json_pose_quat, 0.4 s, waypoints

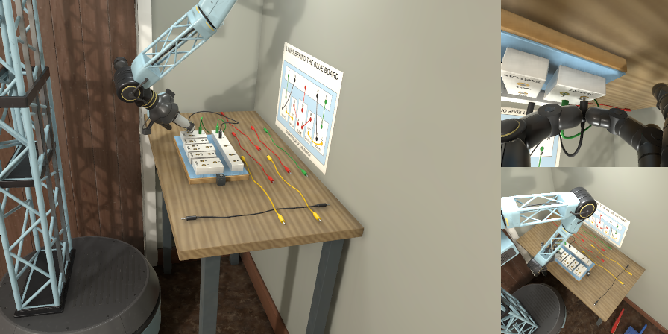R 411 46 68, 67 37 -64, -50 87 -2, 3, tips 0 -15 159, 30 94 177, 0 11 161, -30 97 176. Camera 265 -1342 616, 24 86 -44, 97 -23 8
{"arm": {"position": [0.411, 0.046, 0.068], "rotation": [0.411, -0.237, 0.875, 0.100], "gripper": 0.003, "thumb": [0.000, -0.015, 0.159], "index": [0.030, 0.094, 0.177], "middle": [0.000, 0.011, 0.161], "ring": [-0.030, 0.097, 0.176]}}

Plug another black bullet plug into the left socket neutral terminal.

{"arm": {"position": [0.413, 0.047, 0.073], "rotation": [0.331, -0.244, 0.908, 0.085], "gripper": 0.006, "thumb": [0.000, -0.017, 0.159], "middle": [0.000, 0.013, 0.161], "ring": [-0.030, 0.098, 0.176]}}
